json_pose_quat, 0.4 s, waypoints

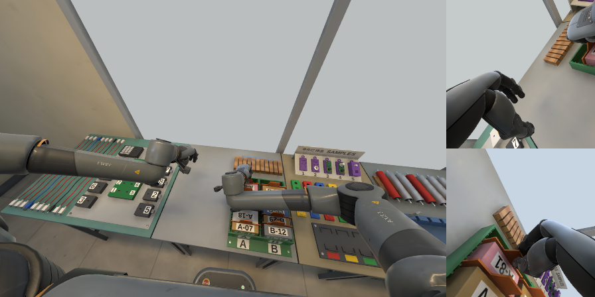R 528 -78 107, 9 -47 -88, 100 1 9, 0, tips 17 38 123, 24 54 126, 6 54 124, -14 43 56. L 511 193 220, 5 13 -99, -94 33 0, 51, tips 17 -13 124, 27 -80 125, 6 -80 125, -13 -40 66. Base. Camera 129 7 743, 68 6 -73, 9 -100 0
{"right": {"position": [0.528, -0.078, 0.107], "rotation": [0.205, 0.689, 0.681, -0.139], "gripper": 0.000, "thumb": [0.017, 0.038, 0.123], "index": [0.024, 0.054, 0.126], "middle": [0.006, 0.054, 0.124], "ring": [-0.014, 0.043, 0.056]}, "left": {"position": [0.511, 0.193, 0.220], "rotation": [0.055, -0.576, 0.815, 0.039], "gripper": 0.051, "thumb": [0.017, -0.013, 0.124], "index": [0.027, -0.080, 0.125], "middle": [0.006, -0.080, 0.125], "ring": [-0.013, -0.040, 0.066]}, "base": [0.000, 0.000, 0.000]}

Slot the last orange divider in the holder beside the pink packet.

{"right": {"position": [0.529, -0.084, 0.124], "rotation": [0.204, 0.689, 0.681, -0.140], "gripper": 0.011, "thumb": [0.017, 0.031, 0.123], "index": [0.025, 0.065, 0.125], "middle": [0.006, 0.061, 0.124], "ring": [-0.014, 0.042, 0.060]}, "left": {"gripper": 0.052, "thumb": [0.017, -0.012, 0.124], "index": [0.027, -0.081, 0.125], "middle": [0.006, -0.080, 0.124]}}
